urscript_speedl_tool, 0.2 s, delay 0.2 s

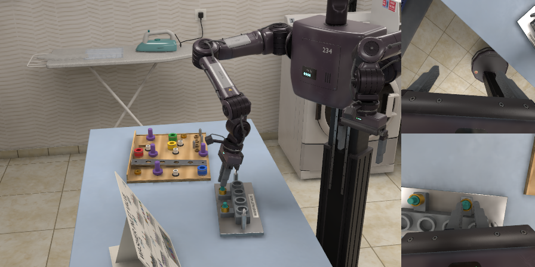R 61 921 1610, -25 97 -5, -21 0 98, 20. L 432 665 1314, 0 100 0, -67 0 74, 110. Base. Camera 1861, -1 42 91, 100 2 0

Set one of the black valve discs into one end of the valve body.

speedl(in_tool([0.038, 0.217, -0.005, -0.03, -0.12, -0.01]), a=5) # right
rq_move(184) # right
speedl(in_tool([-0.001, 0.003, -0.001, 0.00, 0.00, 0.00]), a=5) # left
rq_move(0) # left
set_base([0.000, 0.000, 0.00])
